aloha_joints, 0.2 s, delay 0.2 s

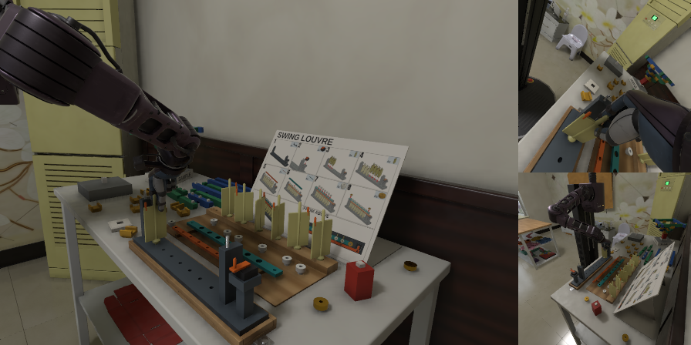R joints 15 76 -46 108 109 -48 -77, 331 -252 898, 1 7 -100, 13 99 7, 0, tips 13 32 104, 21 42 105, 5 45 105, -8 35 47, -18 35 43. Torso joints 760. Base. Camera 34 -905 1143, 66 71 -23, 74 -68 2
[0.263, 1.325, -0.805, 1.887, 1.910, -0.834, -1.339, 0.00, 0.013, 0.032, 0.104, 0.021, 0.042, 0.105, 0.005, 0.045, 0.105, -0.008, 0.035, 0.047, -0.018, 0.035, 0.043, 0.760, 0.000, 0.000, 0.000]

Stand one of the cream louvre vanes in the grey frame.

[0.257, 1.312, -0.809, 1.874, 1.904, -0.829, -1.349, 0.00, 0.015, 0.046, 0.099, 0.018, 0.034, 0.102, 0.005, 0.039, 0.102, -0.008, 0.035, 0.047, -0.018, 0.035, 0.043, 0.760, 0.000, 0.000, 0.000]
